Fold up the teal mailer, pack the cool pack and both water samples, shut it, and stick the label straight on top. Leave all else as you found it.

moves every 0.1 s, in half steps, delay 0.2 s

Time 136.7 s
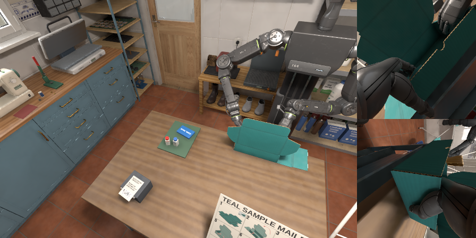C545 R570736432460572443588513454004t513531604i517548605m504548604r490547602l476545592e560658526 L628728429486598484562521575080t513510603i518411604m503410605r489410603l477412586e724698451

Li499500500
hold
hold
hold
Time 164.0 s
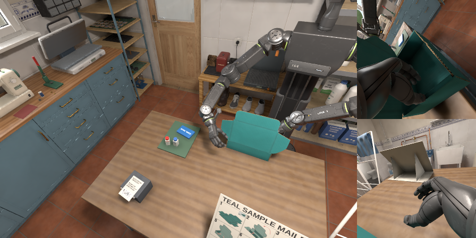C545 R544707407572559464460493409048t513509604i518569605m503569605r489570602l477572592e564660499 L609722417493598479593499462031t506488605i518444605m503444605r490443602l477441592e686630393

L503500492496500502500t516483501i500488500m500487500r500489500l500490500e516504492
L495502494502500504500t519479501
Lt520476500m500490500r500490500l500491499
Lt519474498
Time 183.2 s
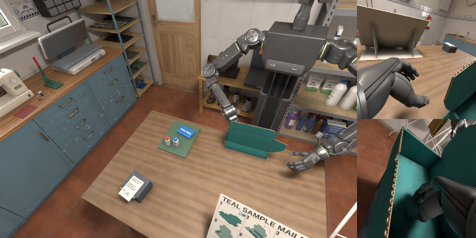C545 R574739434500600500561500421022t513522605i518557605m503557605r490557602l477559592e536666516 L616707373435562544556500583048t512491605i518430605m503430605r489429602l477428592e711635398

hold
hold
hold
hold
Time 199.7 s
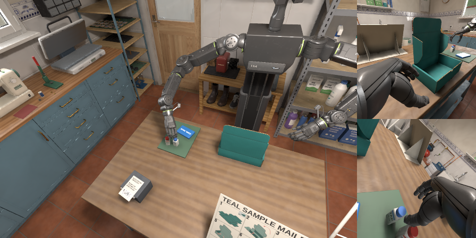C545 R472714431503598483521482404047t513509605i518569605m503570605r490569602l477571592e495652524 L635705414445574540568512572048t513491604i518430606m503430605r490430602l477428592e725627438

R504546501t500499500i501500500m500499500
hold
Ri500501500
Rt500503500i500497500m500497500r500497500l500498500
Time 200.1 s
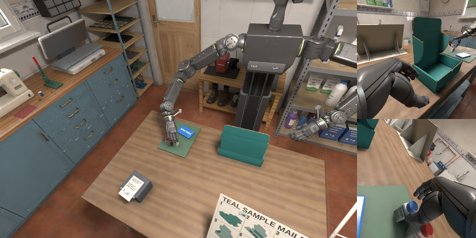C545 R473724431504598483521482404042t513513605i518567605m503568605r490568602l477570592e498658521 L635705414445574540568512572048t513491604i518430606m503430605r490430602l477428592e725627438

Rt500509500i499491500m500492500r500492500l500493500
Rt500512500i500488500m500488500r500488500l500489500
Rt500512500i500488500m500488500r500488500l500489500
Rt500511500i500491500m500489500r500489500l500489500
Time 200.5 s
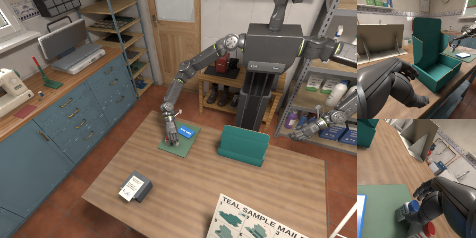C545 R473725431503598483521482404032t513517605i518562605m504562605r490563602l477565592e499659520 L635705414445574540568512572048t513491604i518430606m503430605r490430602l477428592e725627438

Rt500503498i500499499m500500499r500496500l500495500
Rt500508497i500499499m500500499
Rt500511496i500498498m500499498
Rt500509498
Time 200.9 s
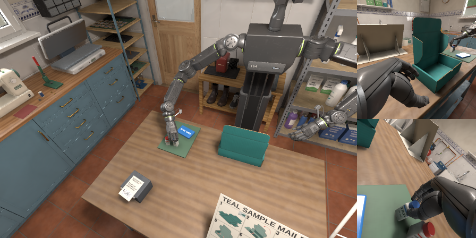C545 R473725431503598483521483404019t513523605i518554605m503556606r490552602l477554592e499659520 L635705414445574540568512572048t513491604i518430606m503430605r490430602l477428592e725627438

Rt500508498i499495499m500494498r500498500l500497500
Rm500493498
Rr500498500
R502492501t500509497r500498500
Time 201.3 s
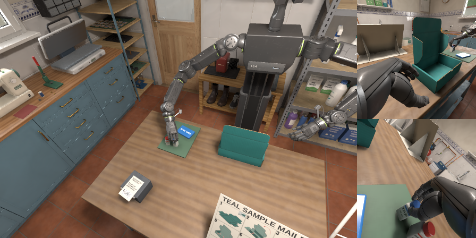C545 R473725431503598483521483404016t513526604i518553605m503557605r490552602l477553592e499659520 L635705414445574540568512572048t513491604i518430606m503430605r490430602l477428592e725627438

R502462501i500496499
R502426501l500499500
R500398503
R502390504e471436526
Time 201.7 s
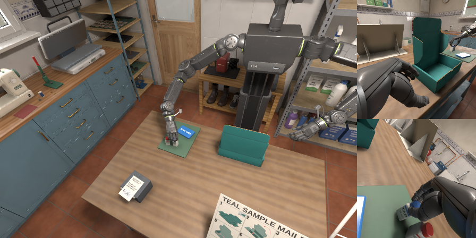C545 R473723431503598483521483404015t513526604i517552605m503556605r490549602l477551592e498659521 L635705414445574540568512572048t513491604i518430606m503430605r490430602l477428592e725627438

R502416504
R503450502
hold
hold
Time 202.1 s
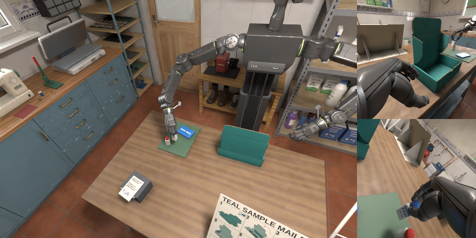C545 R473708431503598483521483404015t513526604i517552605m503556605r490549602l477550592e494649525 L635705414445574540568512572048t513491604i518430606m503430605r490430602l477428592e725627438

R502496501
hold
R508494499t499508498m501493498
R548484483500496500500
R593474470500490500500
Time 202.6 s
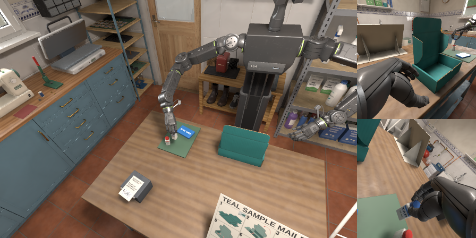C545 R473706431503598483521483404015t513526604i517552605m503556605r490549602l477550592e494648526 L635705414445574540568512572048t513491604i518430606m503430605r490430602l477428592e725627438

R632472477500488500500
R650476498500488500500
R656486530498490499500
R659496555498490499500
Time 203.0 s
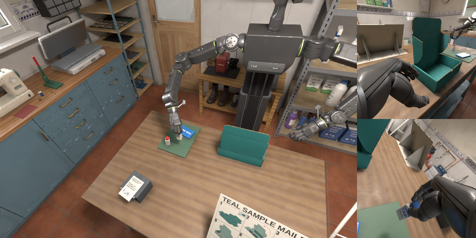C545 R484704427504599483524483404015t513525604i517551605m503556605r490549602l477550592e493647526 L635705414445574540568512572048t513491604i518430606m503430605r490430602l477428592e725627438

R661502572500490497500
R662504575500490497500
R665504564
R665504547500492497500
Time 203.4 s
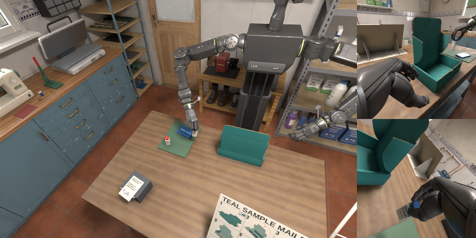C545 R507703432503599483529483406015t513525604i517551605m503556605r490549602l477550592e492641532 L635705414445574540568512572048t513491604i518430606m503430605r490430602l477428592e725627438

R666502523500492497500
R665500497
R660498471
R653498450498496499500e565634411
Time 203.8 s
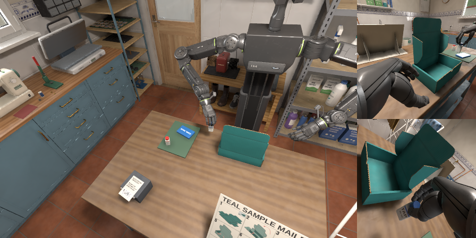C545 R533704440505599484533483407015t513525604i517551605m503556605r490549602l477550592e493644534 L635705414445574540568512572048t513491604i518430606m503430605r490430602l477428592e725627438

R640498430e575624391
R630498418
R618498404500498500500
R608500396
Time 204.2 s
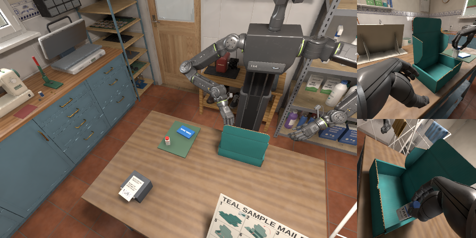C545 R557704433506598484535483408015t513525604i517551605m503556605r490549602l477550592e502664523 L635705414445574540568512572048t513491604i518430606m503430605r490430602l477428592e725627438

R598504394
R588510396
R572528411
R551546429
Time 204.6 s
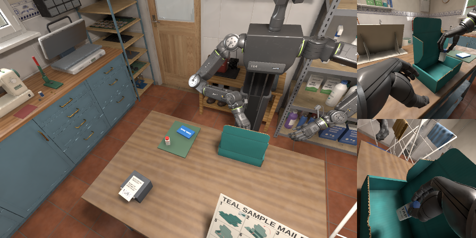C545 R574704417506599484535483408015t513525604i517551605m503556605r490549602l477550592e515677503 L636705414445574540568512572048t513491604i518430606m503430605r490430602l477428592e725627438

R527568450
R510582467
R499584482
R494578491
